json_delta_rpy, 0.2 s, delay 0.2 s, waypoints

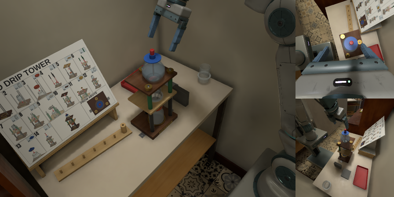R 568 -14 429, 6 48 -87, 99 -14 -1, 104. Camera 88 473 844, 54 -46 -70, -69 -72 -7

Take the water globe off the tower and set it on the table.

{"arm": {"position": {"x": 25.6, "y": 19.1, "z": 15.7}, "rotation": {"roll": 4.2, "pitch": -0.5, "yaw": -13.1}}}
